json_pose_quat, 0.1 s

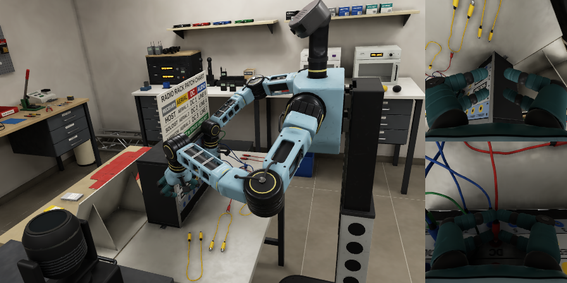R 512 -78 903, 6 0 -100, 0 100 0, 0, tips 19 -5 109, 19 7 110, -19 10 107, -19 -11 107. L 472 315 1037, 26 -29 -92, 74 67 0, 21, tips 19 18 109, 19 -19 109, -19 -19 109, -19 19 109. Base. Camera -21 1137 1607, 36 -85 -38, -93 -36 -8
{"right": {"position": [0.512, -0.078, 0.903], "rotation": [0.028, -0.001, 1.000, -0.001], "gripper": 0.000, "thumb": [0.019, -0.005, 0.109], "index": [0.019, 0.007, 0.110], "middle": [-0.019, 0.010, 0.107], "ring": [-0.019, -0.011, 0.107]}, "left": {"position": [0.472, 0.315, 1.037], "rotation": [0.180, 0.396, 0.897, -0.081], "gripper": 0.021, "thumb": [0.019, 0.018, 0.109], "index": [0.019, -0.019, 0.109], "middle": [-0.019, -0.019, 0.109], "ring": [-0.019, 0.019, 0.109]}, "base": [0.000, 0.000, 0.000]}

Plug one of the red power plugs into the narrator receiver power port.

{"right": {"position": [0.492, -0.070, 0.900], "rotation": [0.028, -0.002, 1.000, -0.001], "thumb": [0.019, -0.002, 0.107], "index": [0.019, 0.002, 0.106], "middle": [-0.019, 0.008, 0.106], "ring": [-0.019, -0.009, 0.106]}, "left": {"position": [0.472, 0.316, 1.037]}}
